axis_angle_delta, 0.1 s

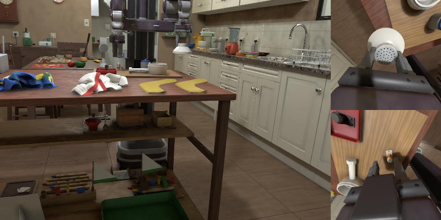R 431 -212 964, 0 0 -100, -89 -46 0, 44. L 443 191 1042, 0 0 -100, -51 -86 0, 57. Base. Camera 2162 -284 1091, -94 21 -26, 21 98 4

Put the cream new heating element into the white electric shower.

right position: -1.6 0.7 -1.2; rotation: 0.08 0.16 -0.98 2.4
left position: 0.0 0.0 0.0; rotation: -0.30 -0.95 0.01 0.1; gripper: 4.7
base: 0.0 0.0 0.0
